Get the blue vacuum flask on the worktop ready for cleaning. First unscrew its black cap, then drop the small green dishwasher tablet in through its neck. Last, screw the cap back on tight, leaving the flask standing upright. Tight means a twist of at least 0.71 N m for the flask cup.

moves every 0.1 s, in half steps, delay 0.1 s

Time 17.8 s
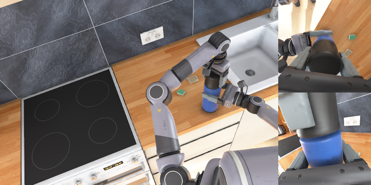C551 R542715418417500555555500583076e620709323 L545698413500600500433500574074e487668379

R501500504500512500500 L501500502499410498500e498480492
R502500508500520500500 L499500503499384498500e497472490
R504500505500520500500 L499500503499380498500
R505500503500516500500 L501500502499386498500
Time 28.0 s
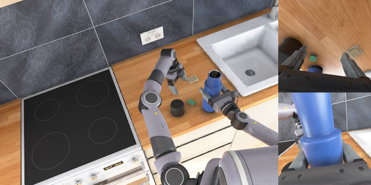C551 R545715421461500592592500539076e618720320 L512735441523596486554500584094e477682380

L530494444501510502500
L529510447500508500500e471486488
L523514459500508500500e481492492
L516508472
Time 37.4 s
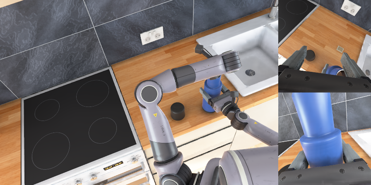C551 R545715420461500592592500539076e618720320 L521680413457576550575499567094e477643362

L459568490475492474500
L469580489475492474500
L475588489476492476500e449548506
L477590488475494474500e453550503
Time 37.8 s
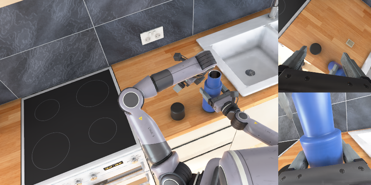C551 R545715420461500592592500539076e618720320 L512695411471591531570498571094e463653364

L477588488475494474500e451554499
L477586488476492476500e457554497
L482576491478494478500e463548495
L485562492483496480500
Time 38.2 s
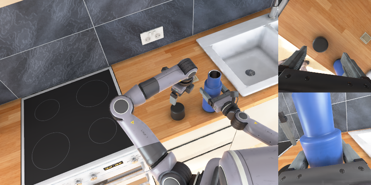C551 R545715420461500592592500539076e618720320 L507715408488599512566499575094e452665364

L487548494487496485500
L492534494491498490500
L495518497496498495500
L498506501
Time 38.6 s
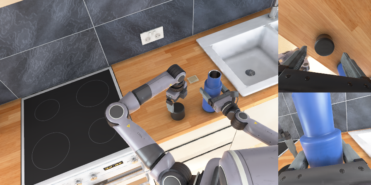C551 R545715420461500592592500539076e618720320 L504726407500600501564499577094e447672363

hold
hold
L500516500
L500536500
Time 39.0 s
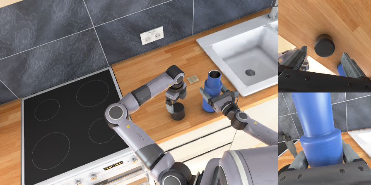C551 R545715420461500592592500539076e618720320 L504727407501600501563499577094e446673363

L501554502497500499500e498528507
L503564501e499534509
L500560500e500526506
L501548497e501514504
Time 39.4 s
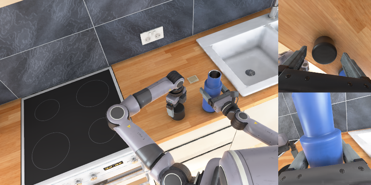C551 R545715420461500592592500539076e618720320 L504738408501600500563500577094e446678364

L501536497e501506502
L500524500
L500512500
hold
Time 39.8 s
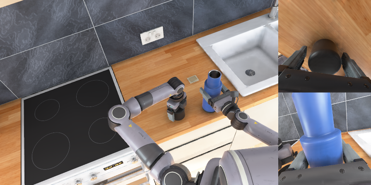C551 R545715421461500592592500539076e618720320 L504747407501600500563499578094e447680365

L500500500
hold
L500500500500500500460
L500498500500500500460
L500498500500500500460
hold
L500500500500500500460
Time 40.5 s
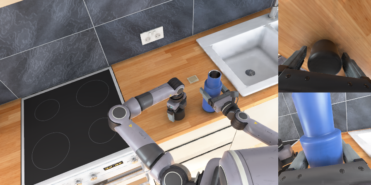C551 R545715420461500592592500539076e618720320 L504747408501600500563499577085e447680365

L499500498500500500490
L499496498500500500490
L500480500500498500490
L501456502502496499500
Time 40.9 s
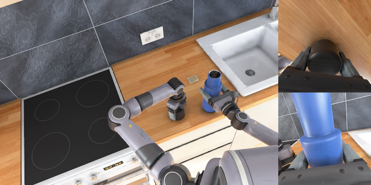C551 R545715420461500592592500539076e618720320 L504746407501600500563500578073e447680365

L502432499500492500500
L502414499501488502500
L509404501501482502500
L516400503500474500500e520460504
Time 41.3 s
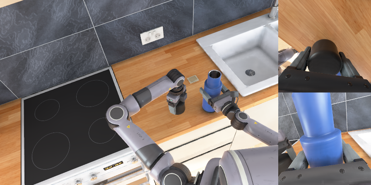C551 R545715421461500592592500539076e618720320 L504730408501600501557499582073e446677364

L520402504500468500500
L522404503500466500500
L524406503500466500500
L525406505500466500500
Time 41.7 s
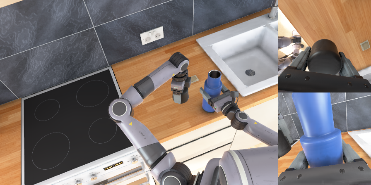C551 R545715421461500592592500539076e618720320 L509708408501600501536499593073e451668365

L525406505500466500500
L527408504500466500500e546448500
L533418504500464500500e550448499
L542434506500464500500
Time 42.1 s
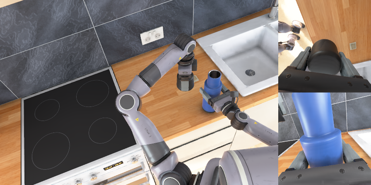C551 R545715420461500592592500539076e618720320 L515688409501600501510499600073e461658366

L557458509500466500500
L571480511500466500500e571462500
L577496511502468499500
L577502511502470499500
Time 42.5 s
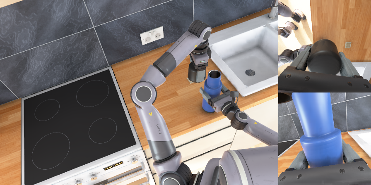C551 R545715420461500592592500539076e618720320 L531680411500600501480499598073e479647367

L568508510500474500500
L557506509502478499500
L540504506502484499500
L526504502499490498500
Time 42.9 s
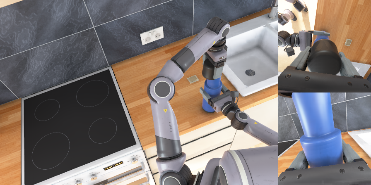C551 R545715420461500592592500539076e618720320 L543681413499600501465499593073e490647368

L513502502
hold
hold
L501504497
L503510497
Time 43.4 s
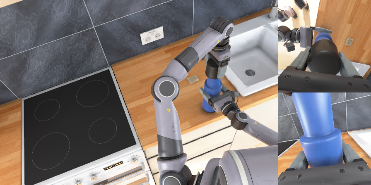C551 R545715420461500592592500539076e618720320 L545681414500600501462499592073e493647368

L501512497
L500510500
L500510500
L499512498
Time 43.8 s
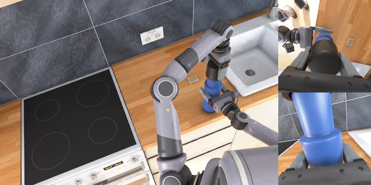C551 R545715420461500592592500539076e618720320 L546684414500600501462499592073e492648369

L499508498
hold
hold
L500508500
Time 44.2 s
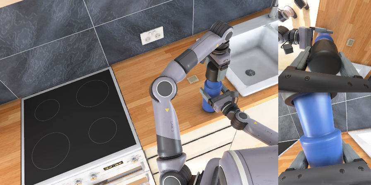C551 R545715420461500592592500539076e618720320 L545685413500600501462499592073e491648369

L500520500
L500532500
L500536500
L499534498
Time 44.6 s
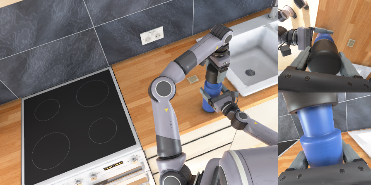C551 R545715420461500592592500539076e618720320 L546690414500600501462499592073e490650370

L499528498
L499520498
L500514500
L500508500
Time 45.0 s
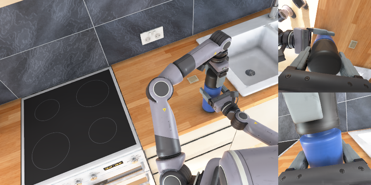C551 R545715420461500592592500539076e618720320 L546696413500600501462499592073e488652371

L500508500500506500500
R498498501498496501500 L500508500500546500500
R497498499498490501500 L500508500500588500500
R497498499498488501500 L502508499500606500500e495510506
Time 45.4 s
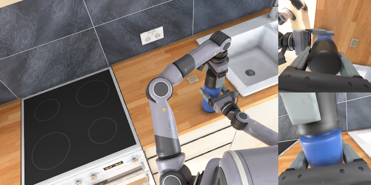C551 R545715420460500591591500540076e618720320 L545696413500600501475499597073e488652372

R497498499501490502500 L502508499501610502500
R498498501501490502500 L502508499501612502500
R496498501500488500500 L500508500501612502500
R496498501500488500500 L500508500501610502500
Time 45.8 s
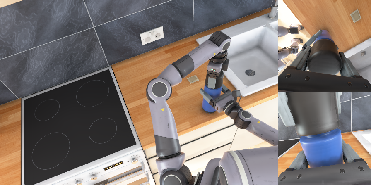C551 R544715420453500588588500547076e620719320 L546696413501600500554499584073e487655373

R498498501500490500500 L500508500501610502500
R498500501498490501500 L499508498503612501500
R499500503498488501500 L500508500503610501500
R499500503498488501500 L500508500503610501500e499508504
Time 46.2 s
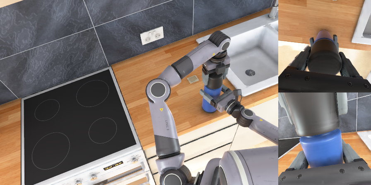C551 R544715419446500584584500554076e622717320 L545696413501600499599499517073e487658375

R501500504498490501500 L501506502503612501500e499506503
R501500502498490501500 L501506502503612501500
R501500502498490501500 L499506503503610501500
R501500502498490501500 L499506503503610501500
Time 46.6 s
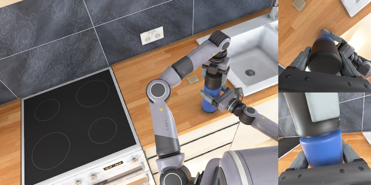C551 R543715419439500579579500561076e623715320 L545697413501600498579498438073e487660376

R501500502498490501500 L499506503502610499500
R501500502498490501500 L501506502504610499500
R503500501498490501500 L501506502504612499500
R502500499498490501500 L501506502502612499500e497506503
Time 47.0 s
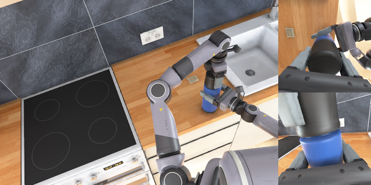C551 R542715419433500574574499567076e623714321 L545697413500600498507498400073e488663377

R502500499498490501500 L501506504502610499500
R502500499498488501500 L501506504504610499500
R499500498498488501500 L501506504504610499500
R499500498498490501500 L501506504502610499500
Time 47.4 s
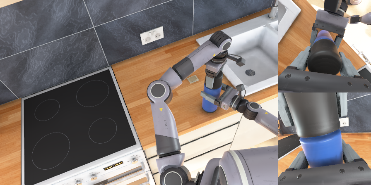C551 R542715418427500569569499573076e623712322 L545697413498600498431498428073e488664378

R499500498499490503500 L501506504502610499500
R499500498498488501500 L501506504502610499500e492492496
R499500498498490501500 L503506503502608499500
R499500498500492500500 L503506503502592499500
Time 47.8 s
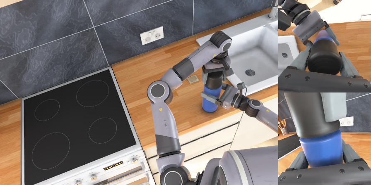C551 R542715418422500563563500578076e622710322 L545697413498600499400498503073e488664378

R497500499498492501500 L503506503502574499500
R497500499500492500500 L503506501501556497500
L503506501502540499500
R497500499500490500500 L503506501502526499500
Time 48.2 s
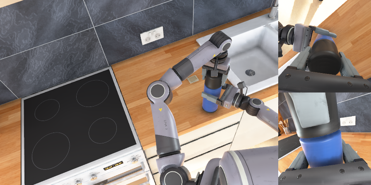C551 R542715418421501561561500579076e621710322 L545697413499600500415499553073e488665378

R497500497
hold
L502506499502512499500
hold
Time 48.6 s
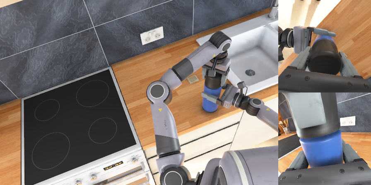C551 R542715418421500561561500579076e621710322 L545697414499600500419499558073e488665378

hold
L502506499500512500521
hold
hold
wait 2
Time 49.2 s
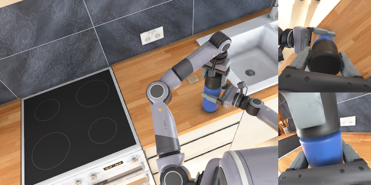C551 R542715418420500560560500580076e621710322 L545698413499600500420499560091e488665378

hold
L500498500502496499500
L500498500500462500500e501490496
L500498500500426500500
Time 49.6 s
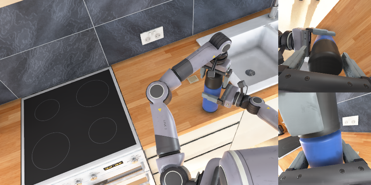C551 R542715418418501558558500582076e620709323 L545698414499600501418499557094e487666378

L500498500499410498500
L500498500499406498500
L498498501499406498500
L499498498500406500500
